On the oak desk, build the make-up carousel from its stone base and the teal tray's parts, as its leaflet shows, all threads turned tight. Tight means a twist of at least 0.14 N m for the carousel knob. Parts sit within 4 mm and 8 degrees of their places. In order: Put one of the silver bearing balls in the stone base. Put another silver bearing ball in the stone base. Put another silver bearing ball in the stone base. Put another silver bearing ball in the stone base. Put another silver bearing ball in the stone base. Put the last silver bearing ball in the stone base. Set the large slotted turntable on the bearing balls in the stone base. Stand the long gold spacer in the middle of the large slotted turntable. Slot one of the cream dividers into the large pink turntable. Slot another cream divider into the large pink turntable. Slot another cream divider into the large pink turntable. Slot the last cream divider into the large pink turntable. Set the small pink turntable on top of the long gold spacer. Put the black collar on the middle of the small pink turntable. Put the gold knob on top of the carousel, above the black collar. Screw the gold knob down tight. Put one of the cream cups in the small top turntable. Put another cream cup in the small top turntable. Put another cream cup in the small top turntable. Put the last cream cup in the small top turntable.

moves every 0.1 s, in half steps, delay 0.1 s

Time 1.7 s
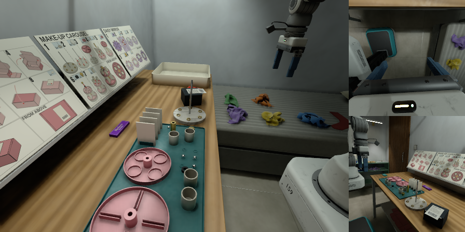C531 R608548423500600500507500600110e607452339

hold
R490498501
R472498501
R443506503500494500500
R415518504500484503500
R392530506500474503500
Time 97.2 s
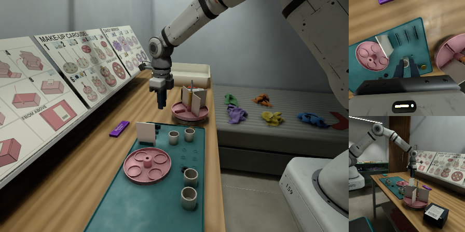C531 R487584407500600499537501593016e550479358

R446516452500472500500
R455518460500482500500
R469520472499492501500
R482520484
R492512494
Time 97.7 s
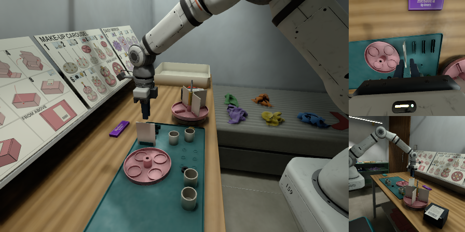C531 R474588395500600500516500599016e542483354

R499504499500500500500
R501500499
hold
R500502500
R500516500
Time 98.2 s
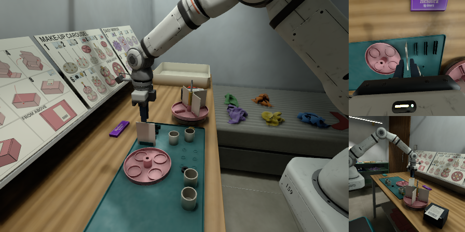C531 R473590394500600499516501599016e541484354

R500530500
R500536500
R500532500
R503524500
R501516501
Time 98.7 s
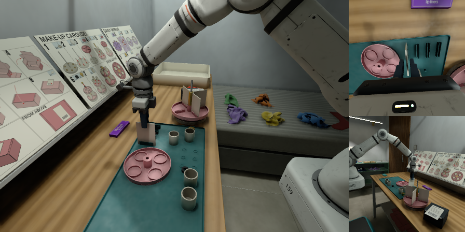C531 R473598394500600499516501599016e539487355

R500506500
hold
R500498500500500500484
hold
hold
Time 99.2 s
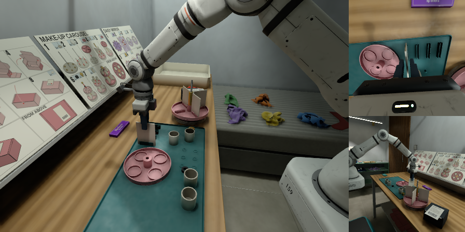C531 R473599394500600499516501599016e538488355

hold
hold
hold
R500496500
R501478499
R501458501
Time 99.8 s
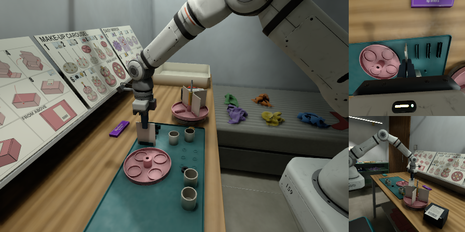C531 R473599395500600499516501599003e539488355

R511446515500496500500
R521448532500490500500
R537454558500482500500
R549460577500476500500
R557466592500474500500
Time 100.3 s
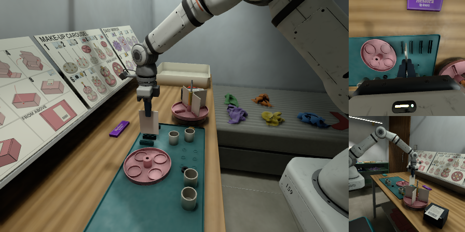C531 R478587401500600499509501600003e544483356

R561474594500472500500
R561480594500472500500
R561484594501472499500
R561486596501472499500
R561488594500472500500
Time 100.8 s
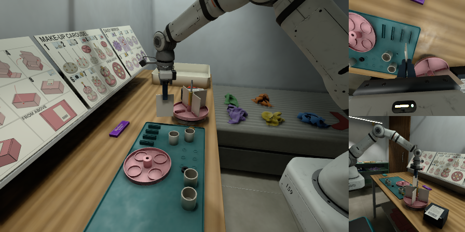C531 R493580426500600499483501599003e553483367

R557492586500474500500
R550496579501478501500
R539502564503486500500
R533508551501492499500
R521518532
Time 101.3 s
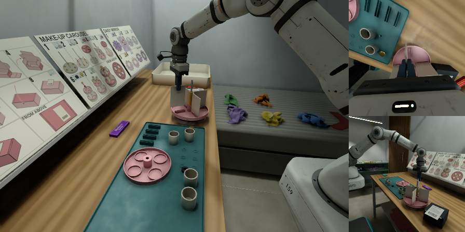C531 R506578446499600499463501593003e559489378

R509526516
R503528506
R501524499
R501514499
R500504500
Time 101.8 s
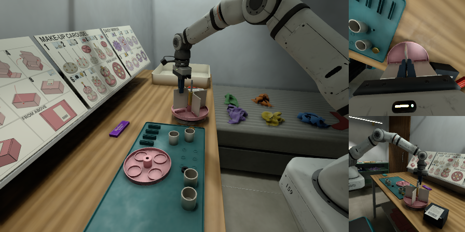C531 R509585452500600499461501592003e559493382

hold
hold
R501502499
R503504500
R504508502
R503510500
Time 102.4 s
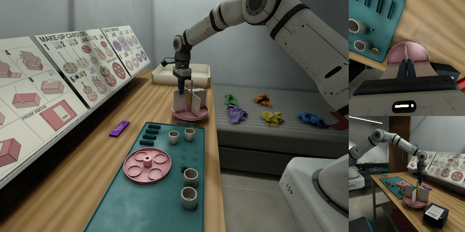C531 R510586452500600499461501592003e559493382

R503510500
R500508500
R500510500
R500510500
R500510500
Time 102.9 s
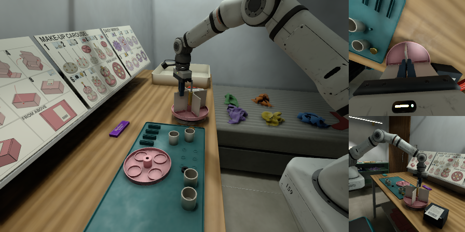C531 R510588453500600499461501592003e559494383

R500508500
R500506500
hold
hold
hold
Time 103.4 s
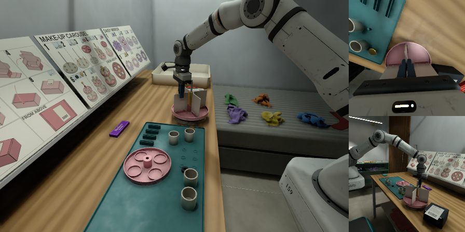C531 R510591453500600499461501592003e559495383

R500500500500500500510
hold
hold
hold
R500488500
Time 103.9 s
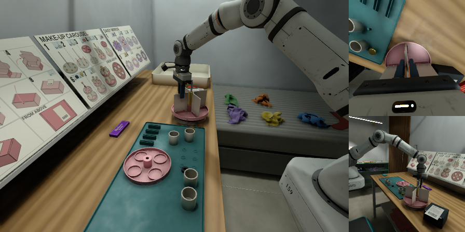C531 R510591453500600499461501592013e558495383

R500470500
R499462496
R498468489
R489478470500504500500
R479484444500508500500
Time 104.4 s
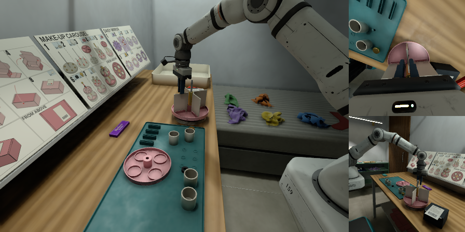C531 R510584451500600499462501592013e559492381

R471492418500510500531
R466498404500512500500
R462502399500516500500
R461506398500516500500
R462508396499516501500
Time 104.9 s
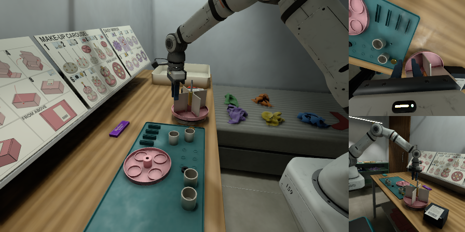C531 R501583428500600500473500596029e557482369

R462510396499516501500
R462512396499516499500
R462514396499516499500
R464518398499516501500
R464520398499516501500
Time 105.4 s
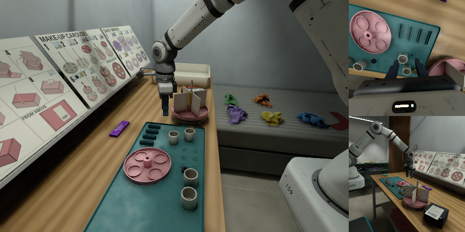C531 R492586400500600500488500599044e553476356

R462526399500516500500
R462530402500516500500
R466538406499516501500
R469546412499514501500
R474554427499512499500
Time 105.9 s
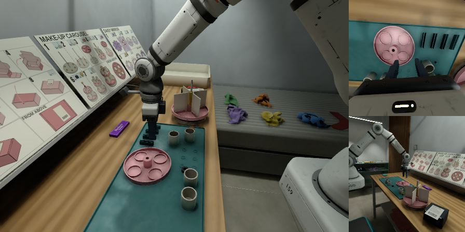C531 R482595374500600500503500600044e546475345

R481556447
R489548470499502501500
R496536487
R500524494
hold
